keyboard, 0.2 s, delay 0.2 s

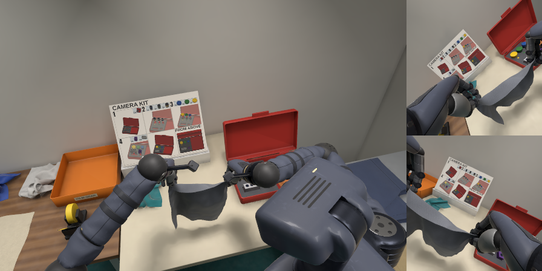R 38 724 595, -31 95 8, -23 -16 96, 0, tips 14 42 124, 22 50 125, 2 48 126, -12 47 122, -28 49 109. L -151 672 556, 0 100 0, 5 0 -100, 0, tips 17 -47 122, 26 -57 126, 4 -53 124, -13 -49 122, -27 -51 109. Base. Camera 977, -4 64 76, 100 7 0

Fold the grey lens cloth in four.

R> d1 r5 s11 k1 q3 l5 L> a1 f11 s12 e2
